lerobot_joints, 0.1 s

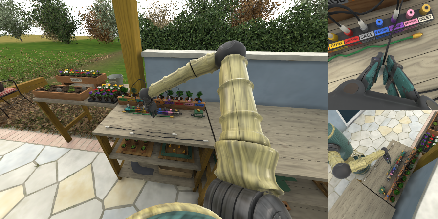R joints 133 45 29 108 90 64 130, 748 -402 73, 18 -31 -93, -97 -23 -11, 12. Torso joints 570. Base. Head -36 35. Camera 122 -52 616, 66 -48 -57, -59 -81 0
{"j1.pos": 132.8, "j2.pos": 44.6, "j3.pos": 29.5, "j4.pos": 108.3, "j5.pos": 89.8, "j6.pos": 63.8, "j7.pos": 130.0, "grip.pos": 11, "t1.pos": 570.2, "forward.pos": 0.0, "left.pos": 0.0, "turn_left.pos": 0.0, "pan.pos": -35.9, "tilt.pos": 35.0}

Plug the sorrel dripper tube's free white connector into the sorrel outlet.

{"j1.pos": 135.2, "j2.pos": 43.1, "j3.pos": 25.9, "j4.pos": 112.0, "j5.pos": 81.0, "j6.pos": 65.1, "j7.pos": 134.0, "grip.pos": 0, "t1.pos": 570.2, "forward.pos": 0.0, "left.pos": 0.0, "turn_left.pos": 0.0, "pan.pos": -35.8, "tilt.pos": 35.0}
